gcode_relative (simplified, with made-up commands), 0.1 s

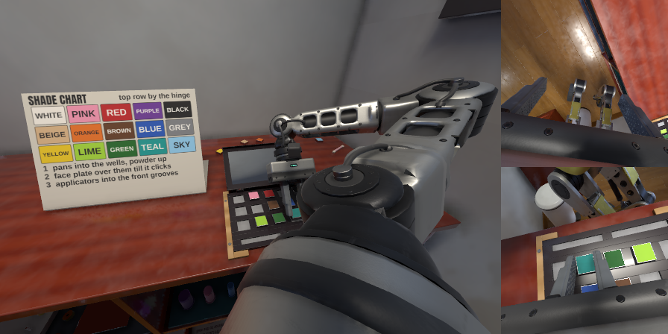R 124 -374 33, -43 51 -75, 76 65 0, 27. L 442 147 253, 0 0 -100, 0 -100 0, 110. Base. Head -60 34. Camera 84 -77 350, 41 -72 -57, -87 -50 0

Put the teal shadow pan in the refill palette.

T1 G91 G1 X0.0 Y0.0 Z-1.8 A0.0 B0.0 C0.0 S0.0
